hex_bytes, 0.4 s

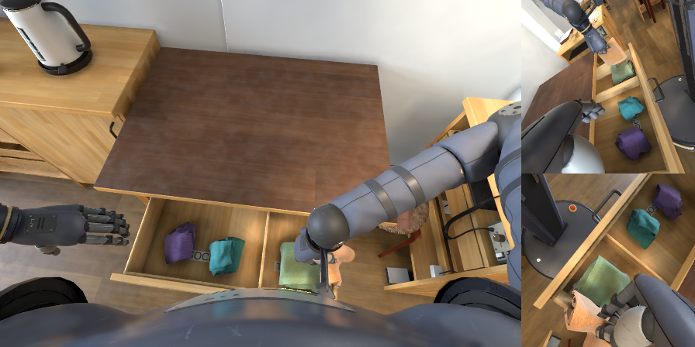R 157 638 102, 63 77 -9, -76 64 10, 3, tips 14 32 126, 21 51 126, 2 50 126, -13 47 122, -28 49 109. L -350 534 115, 0 100 0, -98 0 -18, 96, tips 15 22 118, 21 -115 119, 4 -115 120, -12 -116 116, -28 -113 96. Base. Head 0 62. Camera 1497, 0 88 47, 100 0 0

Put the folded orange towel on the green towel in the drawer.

7FD8D287E800800800FFF800800800800800800800800800800800800800800800800800800800800800000800800800800800800800800800800800800800800800800800800800800
